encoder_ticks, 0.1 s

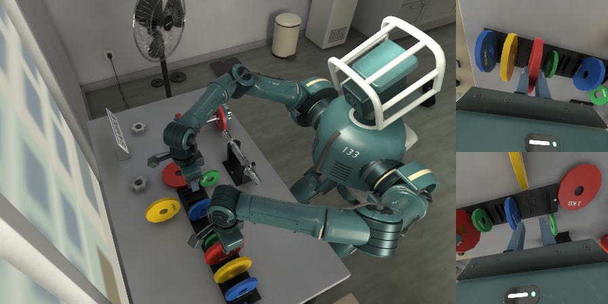R joints 118 10 -113 53 -55 97 -142, 554 -94 987, -9 0 -100, 2 -100 0, 30. L joints 124 16 -122 69 -53 85 -138, 544 114 965, 0 0 -100, 2 -100 0, 13. Torso joints 254. Base. Camera 686 426 1732, -28 -59 -75, -90 43 1
3390,2163,760,2655,1423,3154,430,30,3455,2236,664,2832,1449,3010,483,13,254,0,0,2048

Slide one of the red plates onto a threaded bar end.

3409,2179,763,2693,1413,3132,449,30,3458,2235,666,2830,1450,3014,483,0,254,0,0,2048
